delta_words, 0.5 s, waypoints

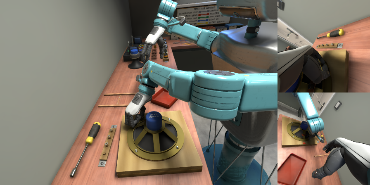R 49 247 674, 0 100 0, -77 0 -64, 81, tips 15 -1 124, 21 94 126, 4 95 126. L -51 434 455, 0 100 0, 69 0 72, 1, tips 18 -35 105, 18 -57 108, 7 -44 76. Base. Camera 1310, -5 53 85, 100 10 0

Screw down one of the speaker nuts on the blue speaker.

R right 0 open 1t500500500i500500500m500501500 L right 0 close 1t495495499i503505499m500500499
